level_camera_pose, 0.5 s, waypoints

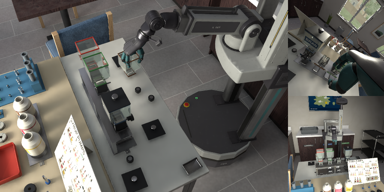R -57 940 903, 1 100 0, -93 0 -37, 41, tips 15 19 122, 24 75 123, 6 76 123, -9 32 79, -18 32 70. Base. Camera 1322, -1 80 60, 100 1 0
R486735476501600500407500463041t500500500i500500500m500500500r500500500l500500500 B500500500

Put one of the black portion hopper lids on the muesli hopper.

R486735475501600500407500463041m500499500r500499498l501500500 B454590499
